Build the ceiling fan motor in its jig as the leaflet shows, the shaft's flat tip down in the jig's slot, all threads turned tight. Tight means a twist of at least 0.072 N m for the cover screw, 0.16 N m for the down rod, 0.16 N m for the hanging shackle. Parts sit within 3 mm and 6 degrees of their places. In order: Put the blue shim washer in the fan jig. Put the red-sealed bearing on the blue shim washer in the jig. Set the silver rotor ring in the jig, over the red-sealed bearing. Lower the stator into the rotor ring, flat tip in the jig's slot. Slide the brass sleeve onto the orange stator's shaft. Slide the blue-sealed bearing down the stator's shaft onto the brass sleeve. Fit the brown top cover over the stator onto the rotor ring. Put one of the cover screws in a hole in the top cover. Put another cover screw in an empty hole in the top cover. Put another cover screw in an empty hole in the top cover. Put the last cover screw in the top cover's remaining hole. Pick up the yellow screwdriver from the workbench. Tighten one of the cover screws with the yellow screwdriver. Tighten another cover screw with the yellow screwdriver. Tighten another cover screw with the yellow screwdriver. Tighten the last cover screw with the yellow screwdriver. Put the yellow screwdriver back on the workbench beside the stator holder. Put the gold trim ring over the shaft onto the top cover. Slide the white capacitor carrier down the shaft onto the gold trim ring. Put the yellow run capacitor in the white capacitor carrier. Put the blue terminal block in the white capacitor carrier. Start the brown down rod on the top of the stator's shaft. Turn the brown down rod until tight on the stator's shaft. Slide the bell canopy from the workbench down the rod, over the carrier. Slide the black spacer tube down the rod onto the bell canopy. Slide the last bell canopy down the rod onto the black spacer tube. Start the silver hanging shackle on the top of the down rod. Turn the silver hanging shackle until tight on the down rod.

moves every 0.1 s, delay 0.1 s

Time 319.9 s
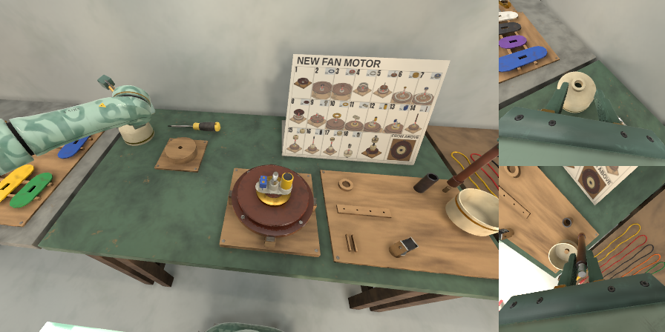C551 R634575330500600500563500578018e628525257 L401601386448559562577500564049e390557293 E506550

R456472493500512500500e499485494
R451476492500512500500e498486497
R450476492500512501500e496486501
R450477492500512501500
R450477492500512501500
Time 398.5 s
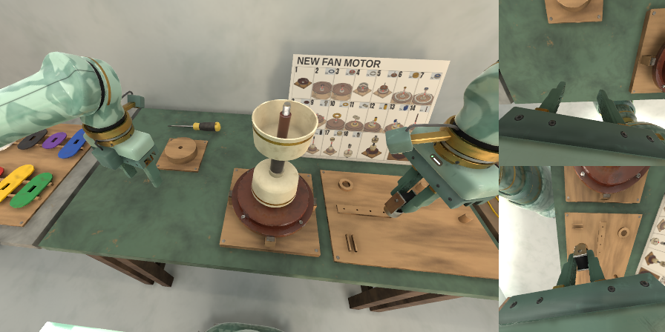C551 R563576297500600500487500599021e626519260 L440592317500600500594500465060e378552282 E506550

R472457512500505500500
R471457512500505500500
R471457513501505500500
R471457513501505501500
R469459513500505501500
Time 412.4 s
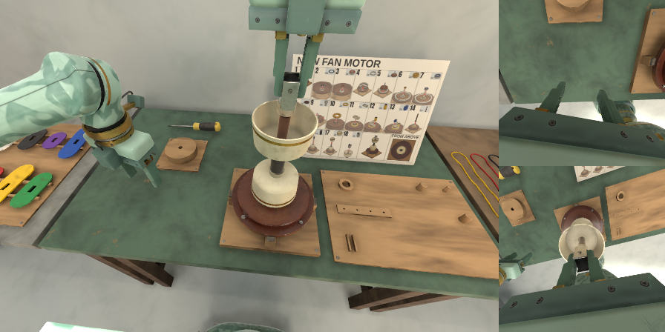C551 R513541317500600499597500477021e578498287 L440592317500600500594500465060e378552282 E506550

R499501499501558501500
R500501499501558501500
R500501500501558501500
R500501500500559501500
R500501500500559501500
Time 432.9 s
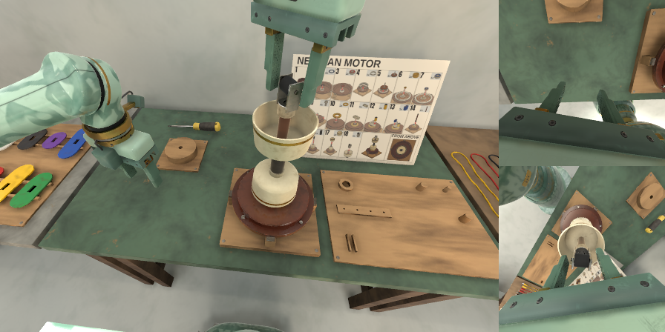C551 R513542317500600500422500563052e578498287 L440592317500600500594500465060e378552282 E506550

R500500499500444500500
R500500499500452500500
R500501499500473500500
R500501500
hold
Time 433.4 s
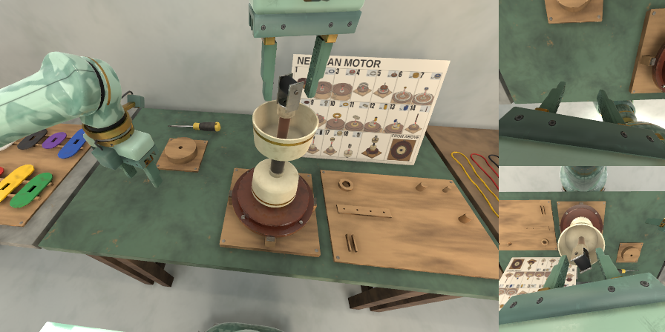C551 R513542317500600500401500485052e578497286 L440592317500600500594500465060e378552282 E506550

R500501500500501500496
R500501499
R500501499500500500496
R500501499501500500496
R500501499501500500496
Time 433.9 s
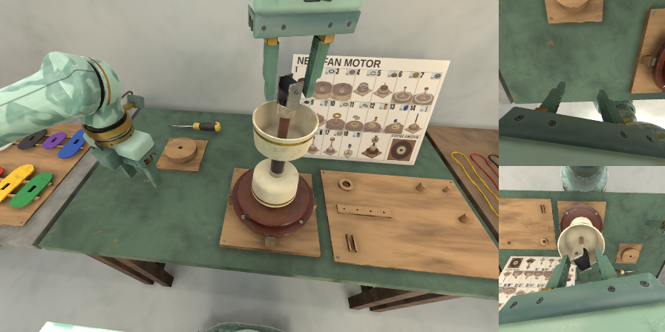C551 R513542317500600500401500485046e578497286 L440592317500600500594500465060e378552282 E506550

R501500499500500500496
R501501500500500500496
R500501500500500500496
R500501499500500500496
R500501499500500500496
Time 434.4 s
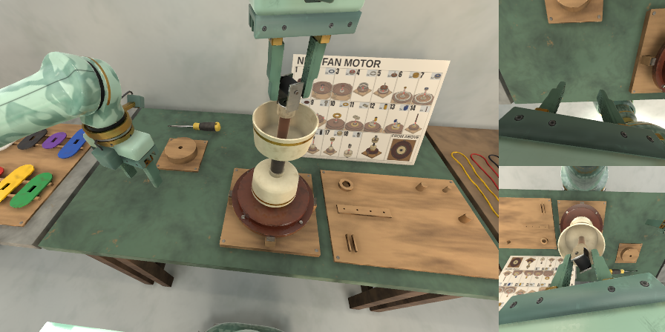C551 R513542317500600501401500485036e578497286 L440592317500600500594500465060e378552282 E506550

R500501499500500500496
R500501499500500500496
R500501499500500500496
R500501500500500500496
R500501500500500500496
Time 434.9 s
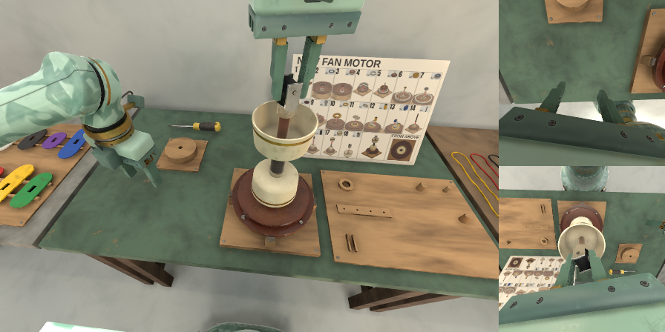C551 R513542317500600501401500485024e578497286 L440592317500600500594500465060e378552282 E506550

R500501499500500500496
R500501499500500500496
hold
R500501500500508500496
R500501499500529500505
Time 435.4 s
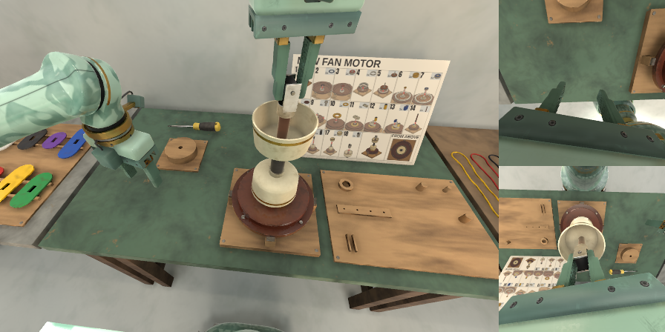C551 R513542317500600500401500485021e578497286 L440592317500600500594500465060e378552282 E506550

R500501499500547500500
R500501499500555501500
R500501500500556501500
R500501500500556501500e500506504
R500501499500557501500
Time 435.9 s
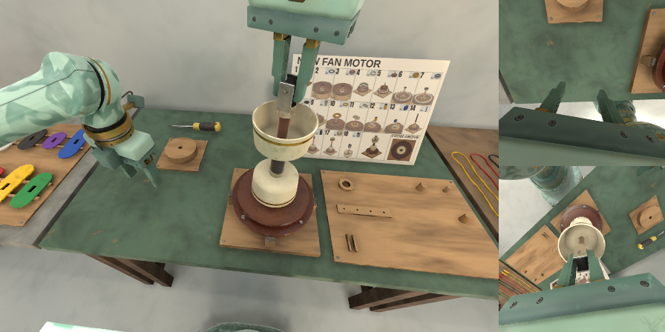C551 R513542317501600500418500558021e578497287 L440592317500600500594500465060e378552282 E506550

R500501499500557501500
R500501499500556501500
R499501499500556501500
R499501500500548501500
R500501500500528501500
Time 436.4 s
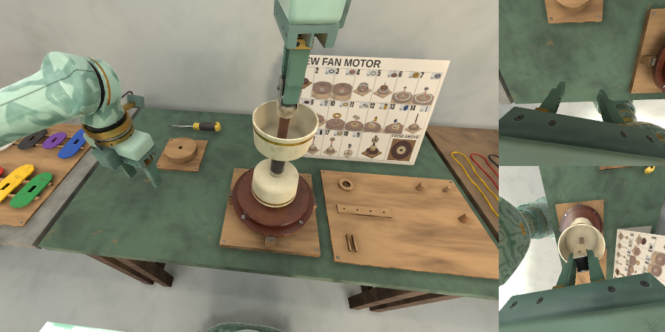C551 R513542317501600500505500600021e578500288 L440592317500600500594500465060e378552282 E506550

hold
R500501499500503500505
hold
hold
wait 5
R501501499500491500500
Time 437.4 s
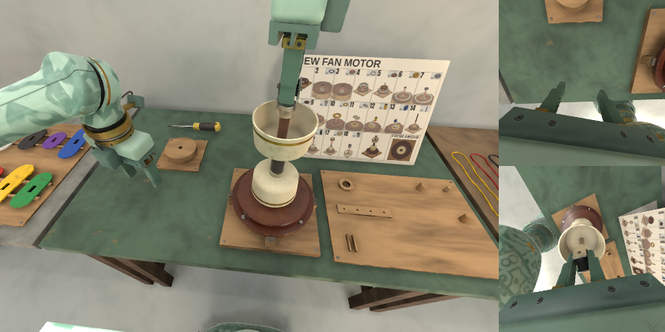C551 R513542317500600500528500596022e578500288 L440592317500600500594500465060e378552282 E506550

R501501499500481500500
R500501499500484500500
hold
hold
hold
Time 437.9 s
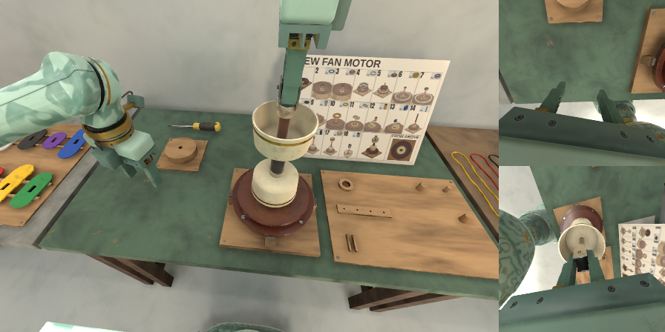C551 R513542317500600500510500600021e578500288 L440592317500600500594500465060e378552282 E506550

R500501499500499500525
hold
hold
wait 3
R500487499
R503475499500501500506
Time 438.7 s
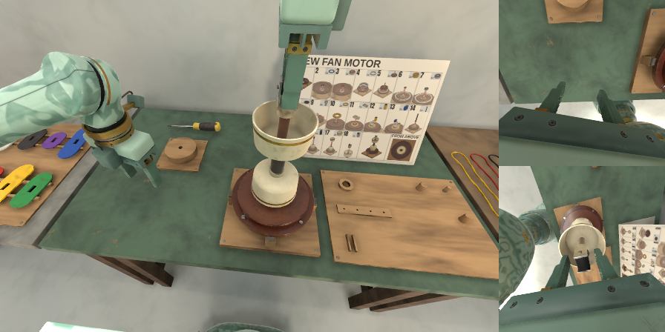C551 R513542317500600500509500600046e578500288 L440592317500600500594500465060e378552282 E506550

R513473498
R527482496500500500509
R539500496
R546516496500500500507
R548525496
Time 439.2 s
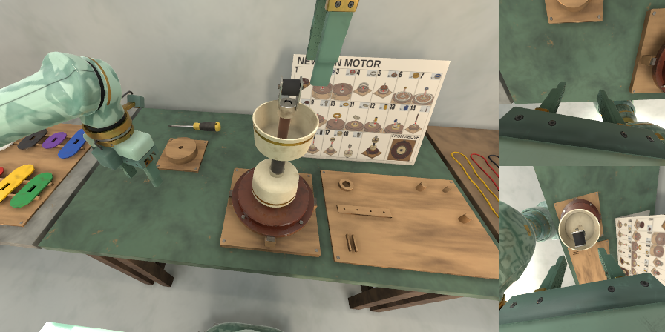C551 R523533316500600500509500600060e585495283 L440592317500600500594500465060e379552282 E506550

R549526496500500499503
R548525495
R548525495
R548526496
R545524496
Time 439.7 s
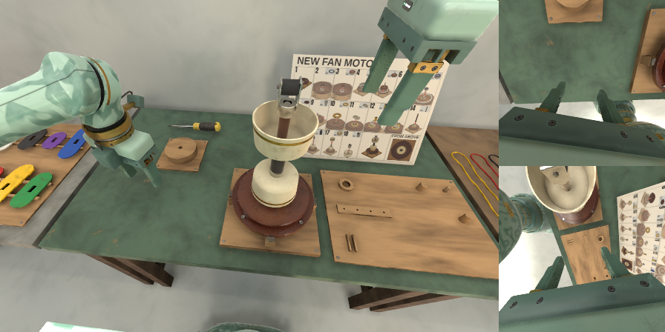C551 R548546314500600500509500600070e607504275 L440592317500600500594500465060e378552282 E506550

R529515497
hold
hold
hold
R500501499
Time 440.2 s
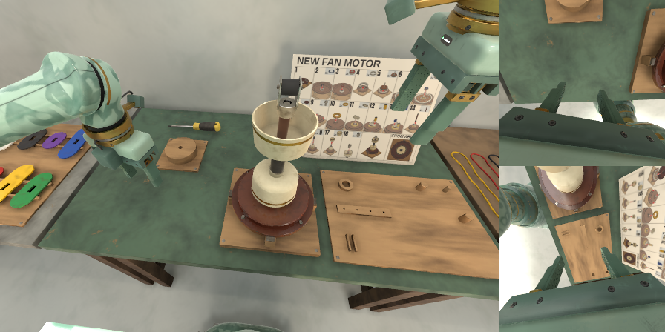C551 R560552313501600500509500600070e616509268 L440592317500600500594500465060e379552282 E506550

hold
hold
hold
hold
hold
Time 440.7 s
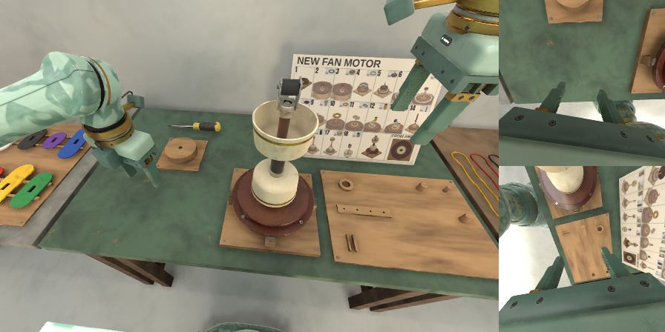C551 R560552313501600500509500600070e616509268 L440592317500600500594500465060e378552282 E506550

hold
hold
hold
hold
hold
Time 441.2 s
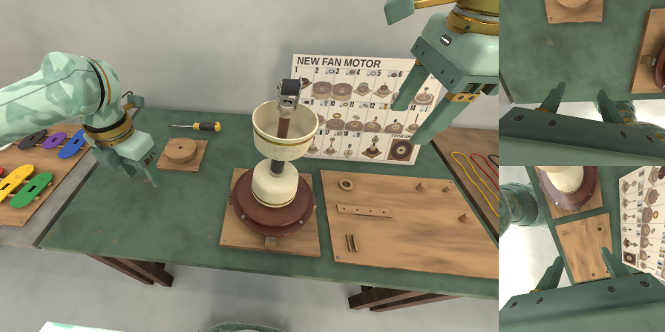C551 R560552313501600500509500600070e616509268 L440592317500600500594500465060e378552282 E506550

done
